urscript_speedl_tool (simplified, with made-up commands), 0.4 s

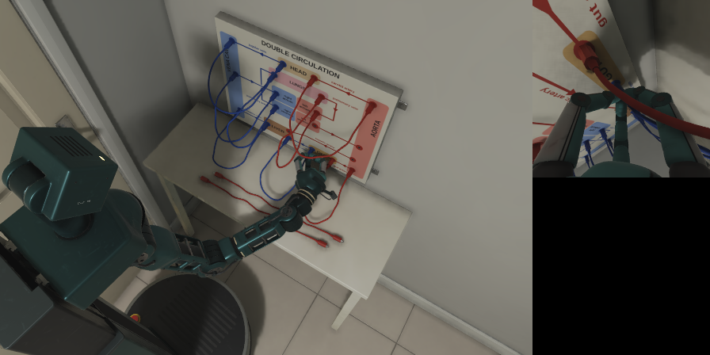R 119 1146 730, 2 26 96, -90 42 -9, 5, tips 0 -9 149, 10 6 150, -10 6 150. Base. Camera 1262, -2 87 50, 100 2 0

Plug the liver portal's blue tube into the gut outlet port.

speedl(in_tool([0.001, -0.012, 0.017, 0.00, 0.00, 0.00]), a=5)
rq_move(255)
set_thumb([0.000, 0.000, 0.003])
set_index([0.000, 0.000, 0.000])
set_middle([0.000, 0.000, 0.000])
set_base([0.000, 0.000, 0.000])
